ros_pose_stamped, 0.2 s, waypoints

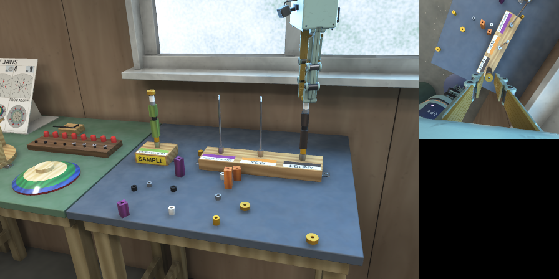R 579 -218 238, 0 0 -100, 31 -95 0, 34. Base. Camera 562 721 515, 27 -87 -41, -96 -28 -5
pose: {position: {x: 0.5785, y: -0.2183, z: 0.2383}, orientation: {x: -0.987, y: -0.159, z: -0.001, w: 0.000}}
gripper: {position: 0.0340}
base: {forward: 0.0000, left: 0.0000, turn_left: 0.000}

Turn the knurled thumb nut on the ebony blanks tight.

pose: {position: {x: 0.5789, y: -0.2174, z: 0.2383}, orientation: {x: -0.945, y: -0.328, z: -0.001, w: 0.000}}
base: {forward: 0.0001, left: 0.0000, turn_left: 0.000}
